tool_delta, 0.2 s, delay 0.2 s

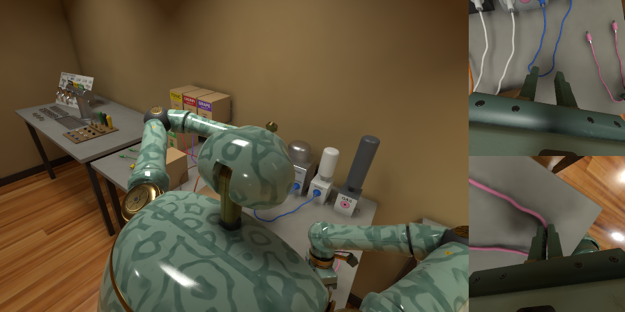R 286 710 390, 8 97 -21, 7 -22 -97, 5. L 134 514 713, 43 87 23, 47 0 -88, 28. Base. Camera 732, 2 51 86, 100 -4 0

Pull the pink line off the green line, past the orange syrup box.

R500500501500500500523 L500500500 B500500500
